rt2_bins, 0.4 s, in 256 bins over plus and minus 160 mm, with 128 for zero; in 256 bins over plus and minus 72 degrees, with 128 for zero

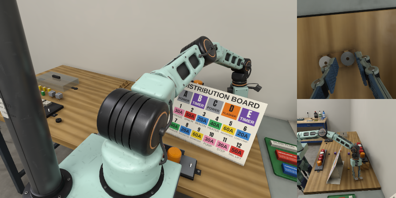R 685 -303 50, 4 -23 -97, -98 -19 0, 38. Base. Camera -225 -112 558, 82 28 -49, 36 -93 8

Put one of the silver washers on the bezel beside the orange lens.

0 128 125 117 128 128 128 185 128 128 128
